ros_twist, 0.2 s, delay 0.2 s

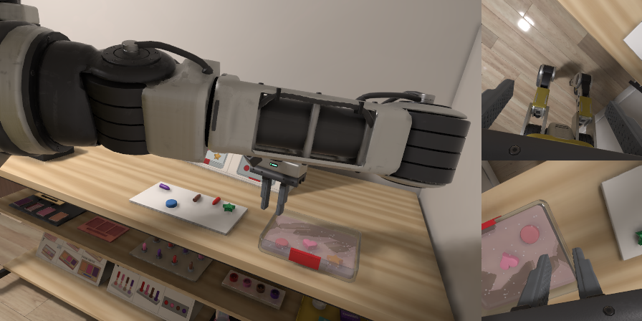R 300 -447 76, -1 0 -100, 62 79 -1, 27. L 333 75 309, 0 0 -100, 0 -100 0, 110. Base. Camera -264 -298 403, 92 -11 -36, -8 -99 10

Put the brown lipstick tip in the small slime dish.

right_twist: {linear: {x: 0.144, y: 0.178, z: -0.017}, angular: {x: 0.00, y: -0.03, z: 0.22}}
right_gripper: {position: 0.027}
left_twist: {linear: {x: 0.000, y: 0.000, z: 0.000}, angular: {x: 0.00, y: 0.00, z: 0.00}}
left_gripper: {position: 0.110}
cmd_vel: {linear: {x: 0.000, y: 0.000}, angular: {z: 0.00}}
